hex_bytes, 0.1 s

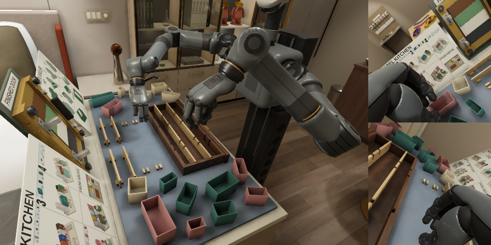R -138 533 806, 3 100 -6, 21 -6 -98, 15, tips 17 31 123, 25 63 125, 6 63 124, -13 40 67. L 62 322 482, 0 100 0, 89 0 45, 15, tips 17 -31 123, 25 -63 124, 6 -63 125, -13 -41 66. Base. Camera 632, 4 56 83, 100 -7 0

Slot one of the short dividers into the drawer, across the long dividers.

7A880880080B7FF8E6D7B800800800800800800800800800800800800800800800800800800D5B800800800800800800800800800800800800800800800
